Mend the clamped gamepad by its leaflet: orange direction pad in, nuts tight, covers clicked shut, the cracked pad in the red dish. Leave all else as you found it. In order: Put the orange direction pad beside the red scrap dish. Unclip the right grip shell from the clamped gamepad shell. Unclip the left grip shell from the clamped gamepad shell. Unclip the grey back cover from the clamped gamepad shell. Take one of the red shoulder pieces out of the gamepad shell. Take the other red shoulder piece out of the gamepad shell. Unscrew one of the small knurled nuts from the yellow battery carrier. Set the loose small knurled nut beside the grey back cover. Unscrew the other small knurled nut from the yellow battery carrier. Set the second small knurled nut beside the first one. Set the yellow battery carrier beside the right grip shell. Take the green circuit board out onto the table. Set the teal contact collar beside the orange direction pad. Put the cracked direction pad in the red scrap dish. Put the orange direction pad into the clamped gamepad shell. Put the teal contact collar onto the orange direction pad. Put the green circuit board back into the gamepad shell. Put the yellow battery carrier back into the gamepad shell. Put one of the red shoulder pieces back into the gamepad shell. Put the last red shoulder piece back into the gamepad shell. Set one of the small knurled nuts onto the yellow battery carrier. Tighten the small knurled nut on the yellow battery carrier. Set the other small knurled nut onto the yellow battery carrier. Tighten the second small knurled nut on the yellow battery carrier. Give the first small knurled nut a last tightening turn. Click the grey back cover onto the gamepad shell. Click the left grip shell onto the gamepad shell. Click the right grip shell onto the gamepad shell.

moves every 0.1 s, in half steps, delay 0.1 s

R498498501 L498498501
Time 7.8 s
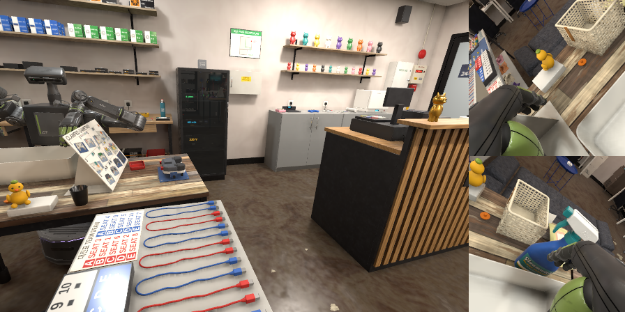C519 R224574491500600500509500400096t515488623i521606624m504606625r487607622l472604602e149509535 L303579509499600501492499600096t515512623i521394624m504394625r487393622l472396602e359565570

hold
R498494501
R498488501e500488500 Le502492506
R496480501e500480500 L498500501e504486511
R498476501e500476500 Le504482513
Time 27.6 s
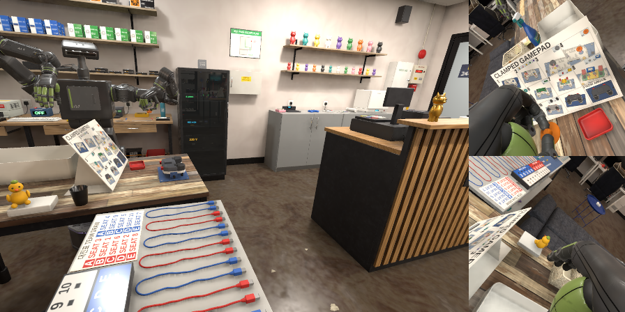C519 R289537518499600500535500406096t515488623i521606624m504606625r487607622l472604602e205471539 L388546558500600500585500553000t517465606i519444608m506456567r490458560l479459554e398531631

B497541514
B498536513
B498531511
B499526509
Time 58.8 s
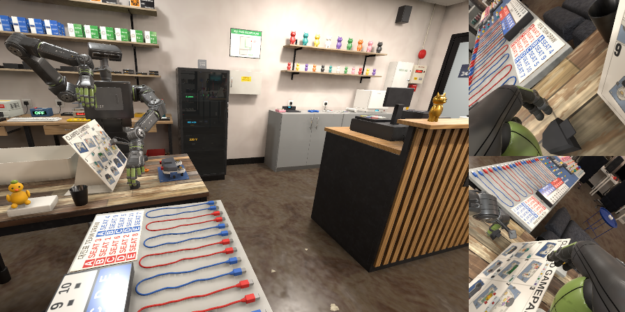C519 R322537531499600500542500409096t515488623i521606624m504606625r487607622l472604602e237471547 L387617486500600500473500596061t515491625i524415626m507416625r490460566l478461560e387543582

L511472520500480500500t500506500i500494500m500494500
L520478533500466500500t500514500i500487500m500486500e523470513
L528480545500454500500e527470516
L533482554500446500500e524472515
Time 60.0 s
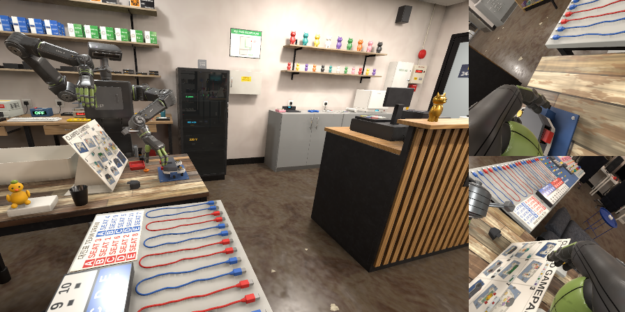C519 R322537531499600500542501409096t515488623i521606624m504606625r487607622l472604602e237470547 L405604515500600500403500526088t515505625i524402626m507402625r490460566l478461560e400530591

L534484558502438499500
L531490553502444499500e504500505
L528496545500452500500e503498501
L519504532500466500500e500504500
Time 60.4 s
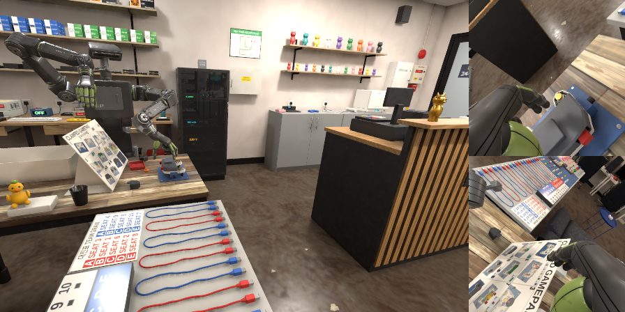C519 R322537531499600500542500409096t515488623i521606624m504606625r487607622l472604602e237471547 L412601527500600501402500481088t515505625i524402626m507402625r490460566l478461560e402530593

L511512520500478500500e497512499
Re501502497 L504512511e497514497
hold
hold
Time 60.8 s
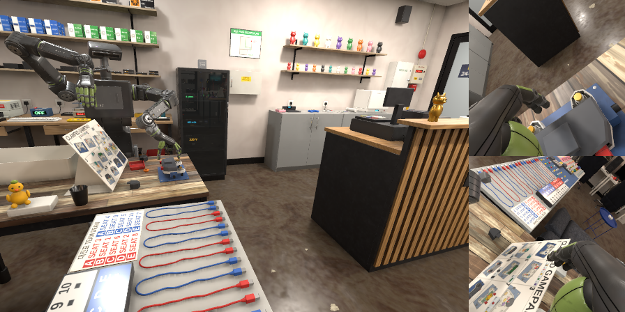C519 R322537531499600500542500409096t515488623i521606624m504606625r487607622l472604602e237470547 L415603532500600501407500463088t515505625i524402626m507402625r490460566l478461560e402531594

L498494501500500500500
hold
hold
L493506498499500503500
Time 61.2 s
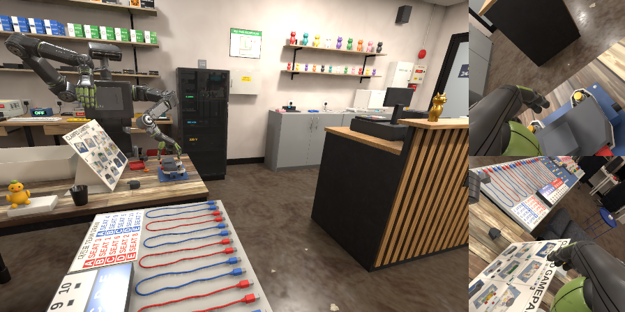C519 R322537531499600500542500409096t515488623i521606624m504606625r487607622l472604602e237471547 L415604532500600501407500463088t515505625i524402626m507402625r490460566l478461560e402531594

L490516497500500506500
L493520498
L496520501
L498520501
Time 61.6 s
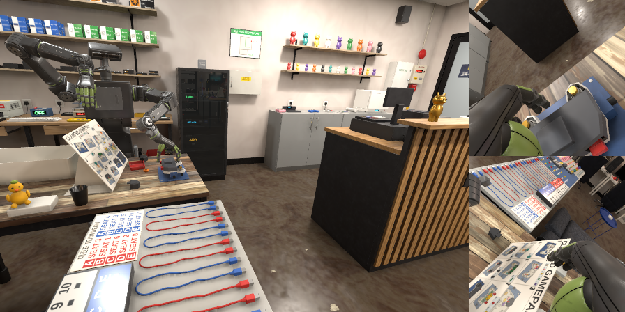C519 R322537531499600500542500409096t515488623i521606624m504606625r487607622l472604602e237471547 L414607531497600501407498463088t515505625i524402626m507402625r490460566l478461560e402533593

L499520503
L499514503
hold
L498500501
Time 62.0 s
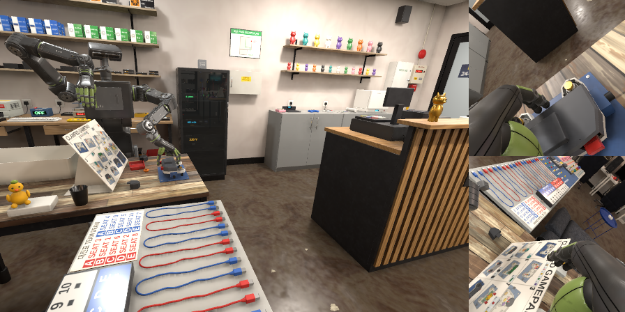C519 R322537531499600500542500409096t515488623i521606624m504606625r487607622l472604602e237471547 L414611531497600501407498463088t515505625i524402626m507402625r490460566l478461560e401536592

Lt500495500i500505500m500506500
Lt500488500i500511500m500512500
Li500511500m500512500
Lt500490500i500511500m500511500
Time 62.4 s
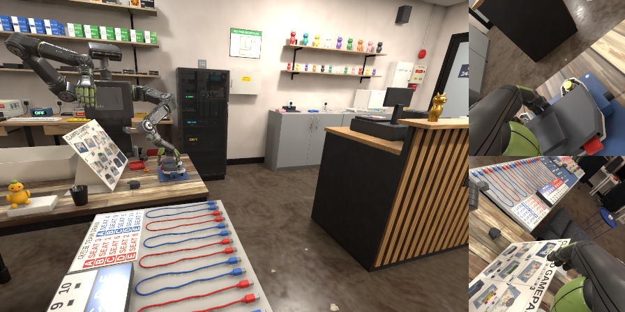C519 R322537531499600500542500409096t515488623i521606624m504606625r487607622l472604602e237471547 L414612531497600501407498463073t515497625i524409626m507409625r490460566l478461560e401536592

Lt500498500i499501500m500502500
Lt501478499i499510500m499510498r500500498l501500498
Lt503458493i498519499m499519496r500500497
Lt504449487i498526498m499525494l501500497
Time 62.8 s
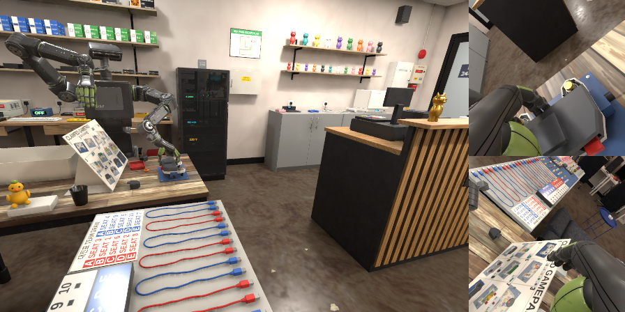C519 R322537531499600500542500409096t515488623i521606624m504606625r487607622l472604602e237471547 L414612531497600501407498463067t515493625i524411625m506411625r490460565l479461559e401536592

Li498526497m499526494r500500497
Lt504449485i498530496m499529493r500500497l501500497
hold
Lm500529493r500500497l500500498
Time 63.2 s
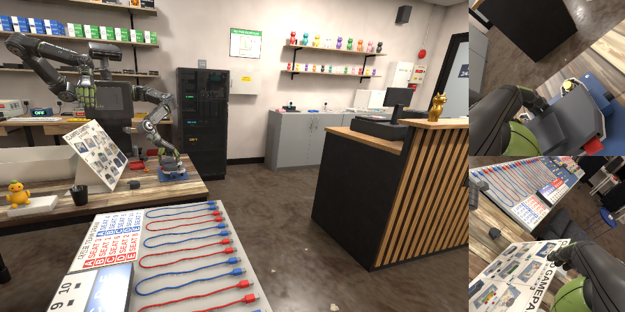C519 R322537531499600500542500409096t515488623i521606624m504606625r487607622l472604602e237471547 L414612531497600501407498463065t515492625i524411626m506411625r491460561l479461556e401536592

Lt504452486i498528496m500528493l500500498
Lt503458489i498524497m500524495r500499497l500500498
Lt502465493i499520498m500520496l500499498
Lt501472496i499516499m500517498l500499498
L496492501t501477497i499514499m500514498r499499499
L498488501t500479498i499512500m499513499l500499499
L498484501t500476498i499515500m499515498r499499499
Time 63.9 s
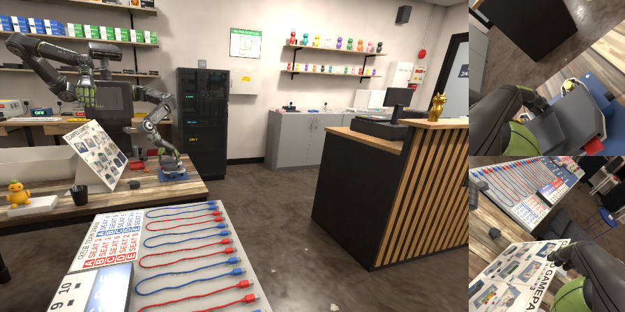C519 R322537531499600500542500409096t515488623i521606624m504606625r487607622l472604602e237471547 L414612531497600501407498463066t516492625i524411625m507411625r491459557l479460552e401536592

L496482501t501464493i499520498m499521496r500498499
L496478501t503451487i498527497m499527494
L496472501t503449485i498528496m499528493
L499482503t504447484i498529496m499529493
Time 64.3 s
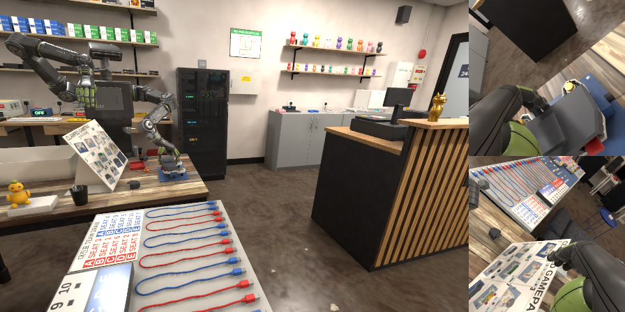C519 R322537531499600500542501409096t515488623i521606624m504606625r487607622l472604602e237471547 L414610531497600501407498463066t515493625i524412625m506412625r490457556l478459551e401535593

L500484500
L500480500t504449484i498528496m500528493
L499478503t504454488i498525497m500525494
L499484503t503462492i498521498m500521496l500499499
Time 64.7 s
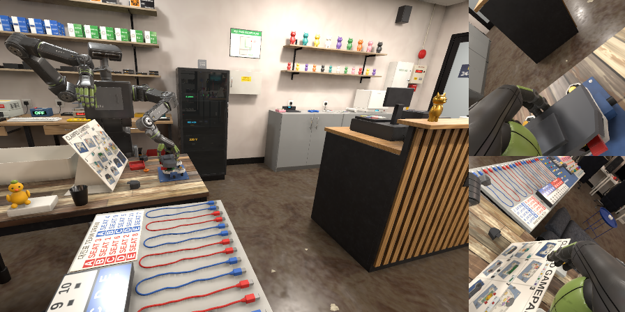C519 R322537531499600500542501409096t515488623i521606624m504606625r487607622l472604602e237471547 L414606531497600501407498463065t515493625i524413625m506412625r490457556l478459551e402533593

Lt502471496i499516499m499517497r499499499
Lt501478498i499512500m499513498
Lt501482499i499510500m500511499
Lt501480499i499511500
Lt502469496i499516499m500516497r500501501l500501501
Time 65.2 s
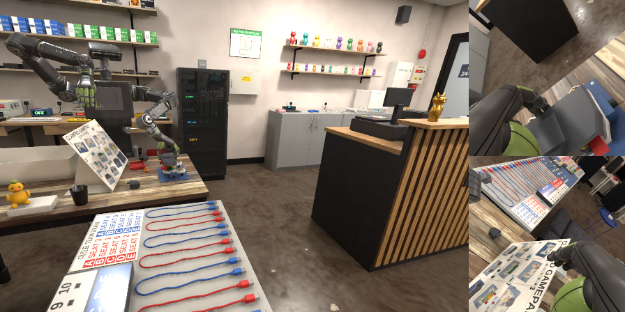C519 R322537531499600500542500409096t515488623i521606624m504606625r487607622l472604602e237471547 L414604531497600501407498463067t515495624i524413625m506413625r489456555l478458550e402532593

Lt504452488i498524497m499524494
L498498501t505445484i498527496m499527493
Lt505445483i498528496m499527493
Lm499528493
Lt505447484m499527493
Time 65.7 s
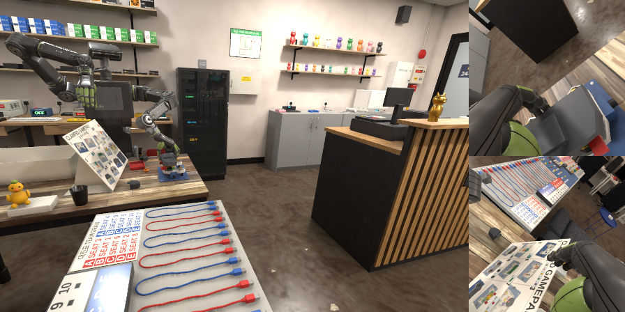C519 R322537531499600500542500409096t515488623i521606624m504606625r487607622l472604602e237471547 L414604531497600501407498463065t515493625i524413625m506413625r490457556l478459551e402532593

Lt504453488i498525497m500524494r500499499
L497494510t503461492i498520498m500520496l501499499
L496488525t502469495i499516499m500516497r500499498
Re504502499 L497486547t502478498i499511500m499512499l500499499e528482533
L495494573500498500500t501485499i499507500m500508499e540480550
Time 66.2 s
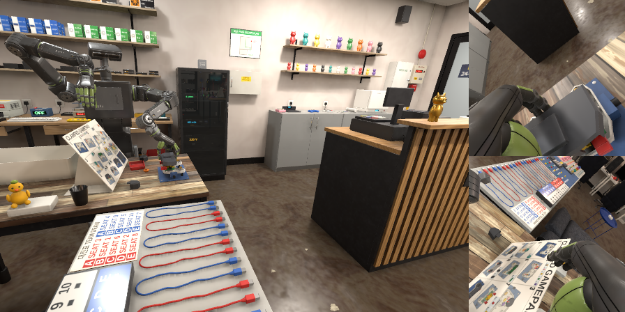C519 R322537531499600500542501409096t515488623i521606624m504606625r487607622l472604602e237471547 L414603533497600501407498463066t515494624i524413625m507413625r490457555l478458551e404532595

L492502596t501482499i499509500m500509499r500500501
L489506609t502471497i499514499m500514498l501501501
L490504609501500502500t503456491i498522498m499522496r500501502
L490508603t505446484i498528496m499527493
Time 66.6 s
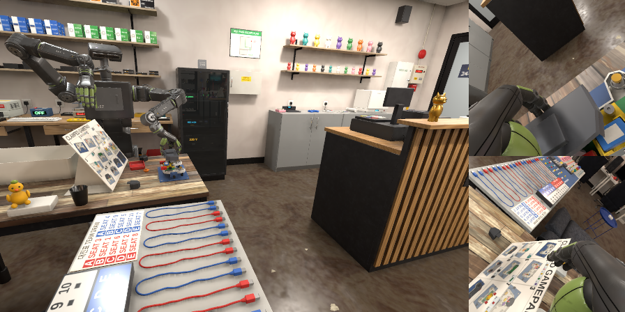C519 R322537531499600500542500409096t515488623i521606624m504606625r487607622l472604602e237471547 L412604552498600501407498463067t515495624i524413625m507413625r490457555l477458550e413529609

L491514592t505445484m499528493e526500565
L490522582t505445483r500499499
L491526566t504447484
L492536558t503452488i498525497m500525494
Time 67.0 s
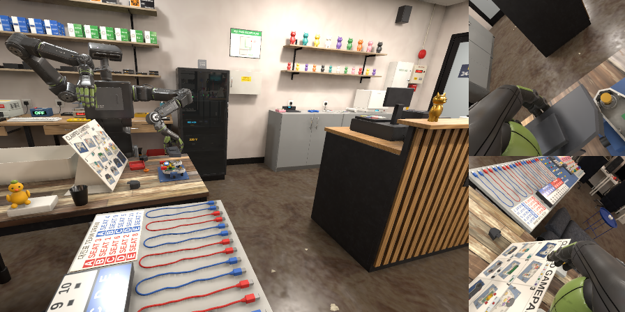C519 R322537531499600500542500409096t515488623i521606624m504606625r487607622l472604602e237471547 L410607572497600501407498463065t515493624i524413625m506413625r490457557l478459551e419529624

L496542544t502460492i499521498m500521496
L496548531t501468495i499516499m500516497
L497546516t501477498i499511499m499512498l500499499
L498538507t501483499i499509500m499509499
